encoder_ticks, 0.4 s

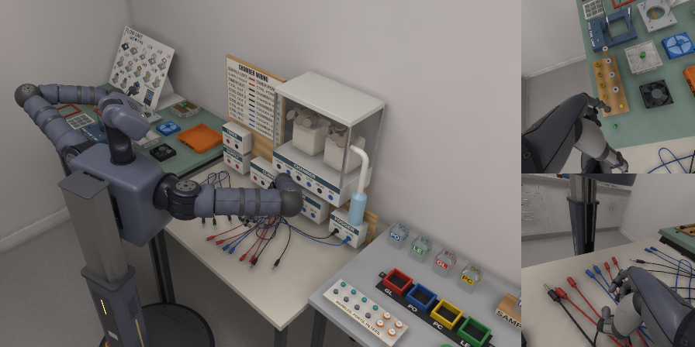R joints 82 57 -109 90 -55 85 97, 369 -299 861, -39 -19 -90, -43 90 -1, 15, tips 17 26 106, 17 68 108, 7 44 74, -10 40 66, -22 39 59. L joints -12 115 14 126 -81 76 -42, 414 340 1057, 17 -49 -85, 0 -87 50, 72, tips 15 12 123, 16 -106 124, 6 -44 74, -10 -40 66, -21 -39 60. Torso joints 702. Base. Camera -743 -964 2133, 69 40 -61, 51 -86 1
2976,2701,812,3073,1426,3012,3147,15,17,26,106,17,68,108,7,44,74,-10,40,66,-22,39,59,1911,3352,2210,3483,1129,2908,1565,72,15,12,123,16,-106,124,6,-44,74,-10,-40,66,-21,-39,60,702,0,0,2048

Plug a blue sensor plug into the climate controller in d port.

2938,2885,822,3220,1464,2781,3357,15,17,25,106,17,68,108,7,44,74,-10,40,65,-22,39,59,1912,3351,2210,3483,1129,2908,1565,72,15,12,123,16,-106,124,6,-44,74,-10,-40,66,-22,-39,60,702,0,0,2048
